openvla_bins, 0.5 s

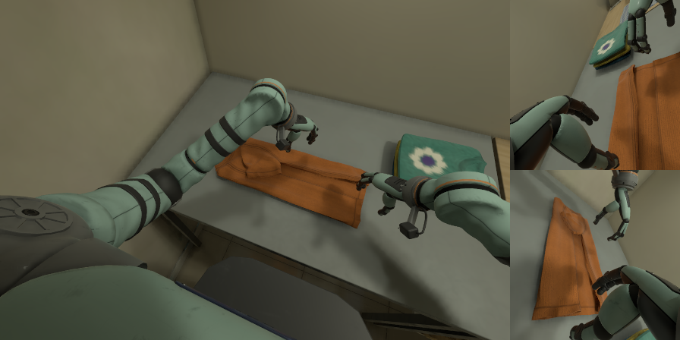R 281 70 546, 4 53 85, -42 -76 49, 60, tips 13 4 104, 17 76 105, 4 77 106. L 121 -70 617, 3 53 85, -91 38 -20, 55, tips 13 -6 105, 17 -72 105, 3 -76 105. Base. Head 22 53. Camera 589, -4 -53 -85

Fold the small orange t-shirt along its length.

124 133 126 125 102 89 149 128 130 128 128 125 128 128 125 128 178 138 121 131 152 166 149 128 127 128 128 129 128 128 134 128 128 128 128 128 128
